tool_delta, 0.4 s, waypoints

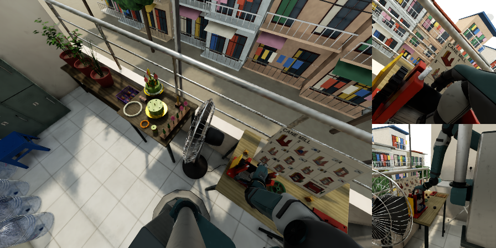R 393 759 115, 21 96 21, 70 -30 65, 65, tips 14 7 124, 21 85 126, 4 88 125. Base. Head 125 61. Camera 895, 0 87 49, 100 0 0

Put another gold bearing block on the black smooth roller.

R498501458500500500496t501502500i500500500m500496500 B500500500 E500500
